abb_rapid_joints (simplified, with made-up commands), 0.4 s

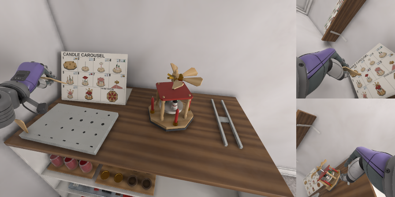R joints 0 58 38 85 140 -58 2, 437 -456 1020, 32 93 -18, 95 -33 1, 15, tips 15 26 125, 15 68 126, 7 43 74, -10 41 66. L joints 54 94 -41 122 -17 -48 101, 556 440 1082, 74 29 -61, -61 -8 -79, 0, tips 15 -38 125, 24 -52 126, 7 -54 126, -10 -42 57. Torso joints 418. Base. Head 9 36. Camera 177 13 1314, 80 12 -59, 15 -99 0
T_ROB_R: MoveAbsJ [0.2,58.1,37.6,84.8,139.8,-57.9,2.4], v10, fine, tool0;
T_ROB_R: g_MoveTo 15.1;
T_ROB_R: Set_thumb [15.0,25.7,124.7];
T_ROB_R: Set_index [15.2,68.2,125.8];
T_ROB_R: Set_middle [6.6,43.4,73.8];
T_ROB_R: Set_ring [-10.1,40.6,65.7];
T_ROB_L: MoveAbsJ [54.0,93.5,-41.0,121.6,-16.8,-47.7,101.4], v10, fine, tool0;
T_ROB_L: g_MoveTo 0.0;
T_ROB_L: Set_thumb [15.3,-37.8,124.7];
T_ROB_L: Set_index [24.4,-51.5,126.1];
T_ROB_L: Set_middle [6.5,-53.6,125.7];
T_ROB_L: Set_ring [-9.9,-42.0,57.5];
Set_torso [418.0];
Set_base [0.0,0.0,0.0];
Set_head [8.9,36.3];

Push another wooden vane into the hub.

T_ROB_R: g_MoveTo 15.0;
T_ROB_R: Set_thumb [15.0,25.2,124.7];
T_ROB_R: Set_index [15.0,68.0,125.8];
T_ROB_R: Set_middle [6.5,43.5,73.6];
T_ROB_R: Set_ring [-10.0,40.6,65.2];
T_ROB_L: MoveAbsJ [56.0,73.3,-39.5,121.9,-39.1,-52.8,104.6], v300, fine, tool0;
T_ROB_L: Set_thumb [17.1,-47.3,121.7];
T_ROB_L: Set_index [22.9,-46.4,123.9];
T_ROB_L: Set_middle [6.5,-49.7,123.7];
T_ROB_L: Set_ring [-9.9,-41.2,58.2];
